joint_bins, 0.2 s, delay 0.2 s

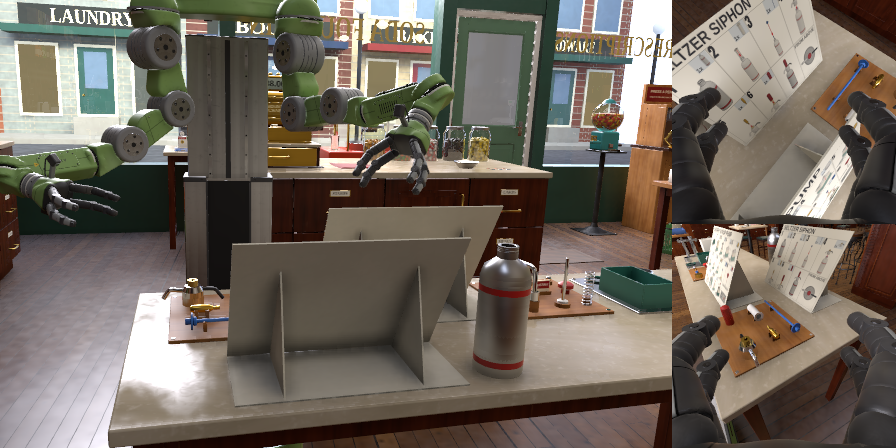R joints 53 -16 61 40 131 -145 46, 441 -308 231, 48 84 -24, 87 -50 0, 114, tips 18 -65 147, 18 65 147, -18 65 147, -18 -65 147. L joints 30 9 78 16 80 -111 54, 635 314 329, 47 -53 -70, -75 -67 0, 114, tips 18 65 147, 18 -65 147, -18 -65 147, -18 65 147. Torso joints 792. Base. Camera 1827 -31 493, -96 19 -21, 19 98 3

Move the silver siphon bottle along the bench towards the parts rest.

128 129 127 127 128 128 128 231 128 128 128 128 128 128 128 128 128 128 128 128 128 128 128 128 128 128 128 231 128 128 128 128 128 128 128 128 128 128 128 128 128 137 155 125
